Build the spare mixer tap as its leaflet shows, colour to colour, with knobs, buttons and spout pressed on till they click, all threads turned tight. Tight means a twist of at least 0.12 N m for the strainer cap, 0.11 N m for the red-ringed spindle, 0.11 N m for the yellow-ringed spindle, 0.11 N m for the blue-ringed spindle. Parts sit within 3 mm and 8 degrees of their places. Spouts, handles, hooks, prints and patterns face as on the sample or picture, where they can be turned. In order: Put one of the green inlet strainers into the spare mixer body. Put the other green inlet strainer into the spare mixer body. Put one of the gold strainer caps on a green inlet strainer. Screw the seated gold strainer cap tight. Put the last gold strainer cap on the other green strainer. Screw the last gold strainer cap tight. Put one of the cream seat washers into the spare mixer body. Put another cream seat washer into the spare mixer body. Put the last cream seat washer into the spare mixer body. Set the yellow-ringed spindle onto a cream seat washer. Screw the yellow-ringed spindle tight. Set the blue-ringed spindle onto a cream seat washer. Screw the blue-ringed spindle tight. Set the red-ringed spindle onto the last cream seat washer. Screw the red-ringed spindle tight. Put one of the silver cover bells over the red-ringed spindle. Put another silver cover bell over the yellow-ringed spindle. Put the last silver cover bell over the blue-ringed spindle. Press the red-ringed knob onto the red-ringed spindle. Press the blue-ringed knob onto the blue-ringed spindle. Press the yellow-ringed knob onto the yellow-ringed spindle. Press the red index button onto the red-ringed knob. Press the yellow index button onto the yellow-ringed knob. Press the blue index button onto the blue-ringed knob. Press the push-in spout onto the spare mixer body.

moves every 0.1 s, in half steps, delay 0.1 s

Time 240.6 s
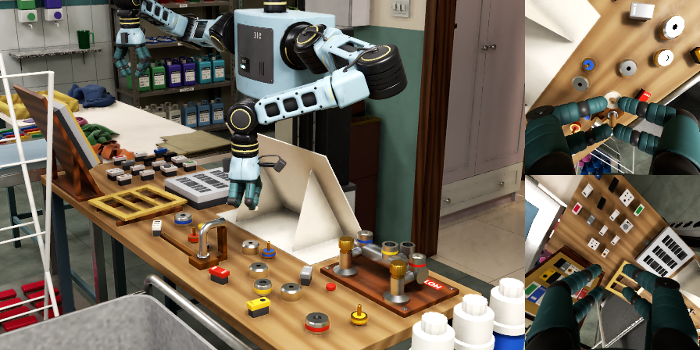C517 R400578768501600500597499475027t519478631i519522631m481522631r481478631e441555824 L492632606500600500485500401010t519513609i519487609m481491606r481509606e561552599

L615498423500470500500i500506496m500501500r500499500e571432549
L615498425500470500500e561442551
L616500430500470500500e551446550
L619502438500470498500e545454549
L623504450500470498500
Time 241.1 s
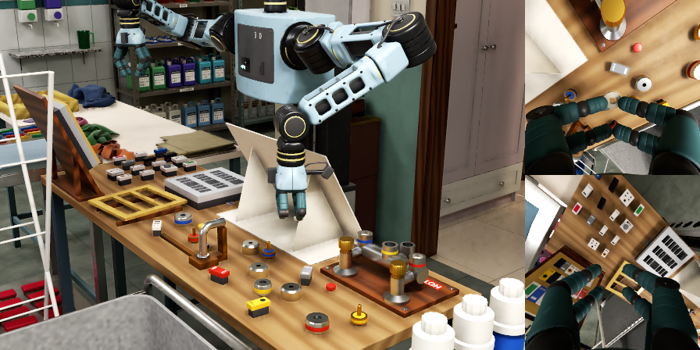C517 R400578768501600500597499475027t519478631i519522631m481522631r481478631e441555824 L516632590499600500507500400010t519513609i519487609m481492606r481508606e577537609

L626508463500470498500
L630510479500470500500
L632514491500470500500
L631516499500470498500e529472549
L623520502498472498500
